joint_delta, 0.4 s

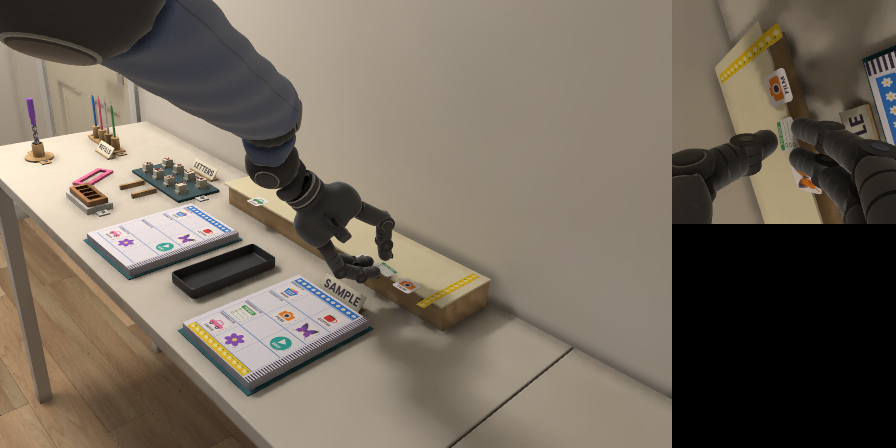R joints 96 50 -122 101 -36 -37 -34, 937 -380 36, 68 -10 -72, -69 25 -68, 11, tips 0 -17 177, 15 16 178, -15 16 178. Torso joints 788. Camera 380 -1062 530, 51 74 -44, 84 -55 5

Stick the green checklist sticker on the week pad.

R534505509531439509543495t500503499i500498499m500498499
